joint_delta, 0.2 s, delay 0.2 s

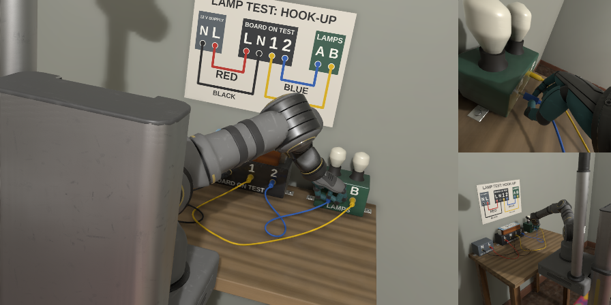R joints 51 66 50 76 78 -55 -45, 608 -274 34, 43 1 -90, -5 -100 -4, 2, tips 14 28 90, 15 47 91, 6 38 53. Torso joints 518. Base. Camera -663 -260 596, 92 19 -35, 25 -96 13

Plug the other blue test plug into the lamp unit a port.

R493506500486504498491498t502511494i502490494m500500500
